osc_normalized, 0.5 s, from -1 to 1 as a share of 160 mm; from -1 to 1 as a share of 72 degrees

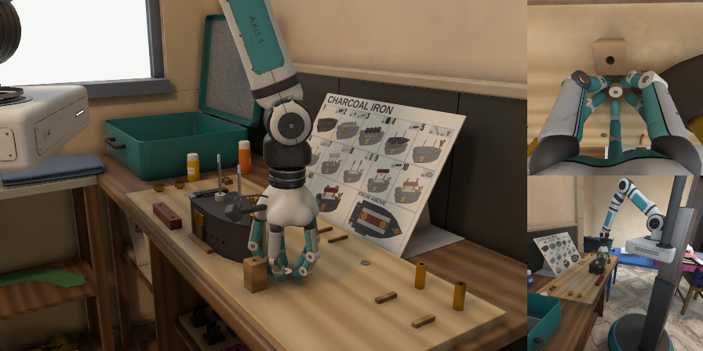R 512 4 38, 0 0 -100, 50 87 0, 34, tips 0 -25 147, 24 -8 146, 14 20 147, -14 20 146, -24 -8 146. Base. Camera 398 -746 428, 10 95 -29, 99 -10 -1

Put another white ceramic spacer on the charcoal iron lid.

[-0.002, 0.005, -0.023, 0.000, 0.000, 0.000, 0.64, 0.000, 0.028, 0.000, -0.019, 0.004, -0.003, -0.016, -0.019, -0.002, 0.012, -0.017, -0.003, 0.019, 0.004, -0.003, 0.000, 0.000, 0.000]
